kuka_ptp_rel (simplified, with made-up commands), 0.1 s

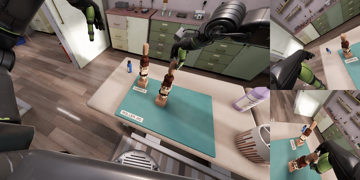R joints 122 41 -108 106 -92 60 -134, 508 -111 350, 0 -1 -100, 92 39 -1, 18, tips 14 23 124, 15 69 126, 7 43 74, -10 40 66, -22 39 60. L joints 103 47 -65 93 74 -98 41, 533 247 457, 0 0 -100, -100 0 0, 96, tips 15 12 123, 21 -106 124, 4 -106 125, -13 -107 122, -28 -104 102. Torso joints 405. Camera 99 12 629, 62 10 -77, 16 -99 0

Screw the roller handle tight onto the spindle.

R: PTP_REL {A1 1.15, A2 -3.53, A3 -1.14, A4 -0.29, A5 -1.66, A6 5.62, A7 12.92}
R: GRIP(2.1)
R: SET_thumb({thumb_x 0.4, thumb_y 5.9, thumb_z -0.9})
R: SET_index({index_x 0.5, index_y -5.4, index_z -1.0})
R: SET_middle({middle_x 0.0, middle_y 0.0, middle_z -2.1})
R: SET_ring({ring_x 0.0, ring_y 0.0, ring_z -1.5})
R: SET_little({little_x 0.6, little_y 0.3, little_z -1.7})
